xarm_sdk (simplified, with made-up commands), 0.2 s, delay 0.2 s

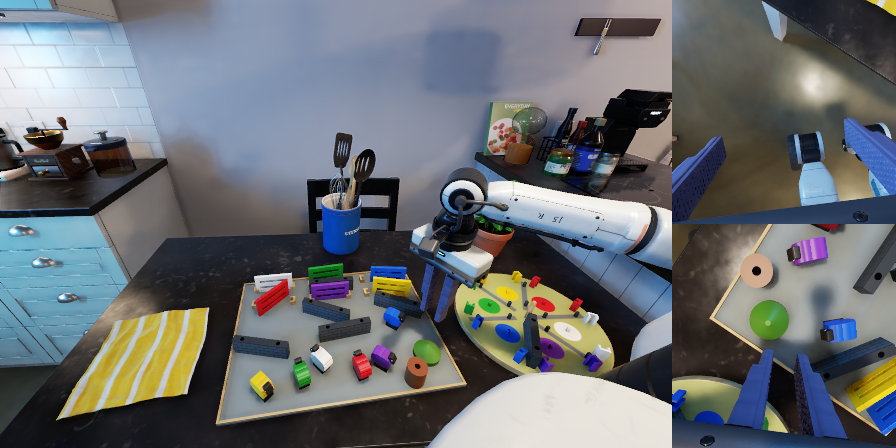R 290 -464 98, 0 0 -100, 99 -11 0, 24. L 396 194 200, 0 0 -100, 0 -100 0, 128. Base. Head -42 31. Camera 137 -60 528, 64 -57 -51, -67 -74 0
right.set_servo_cartesian([290.1, -463.7, 97.5, -179.9, 0.2, 83.5])
right.set_gripper_position(157)
left.set_servo_cartesian([395.7, 194.1, 200.1, 180.0, 0.0, 0.0])
left.set_gripper_position(850)
base.move(0.0, 0.0, 0.0)
head.move(-42.1, 30.9)

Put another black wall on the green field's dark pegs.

right.set_servo_cartesian([359.6, -391.3, 99.7, -180.2, 0.1, 70.2])
left.set_servo_cartesian([395.9, 194.1, 200.2, 179.9, 0.0, 0.0])
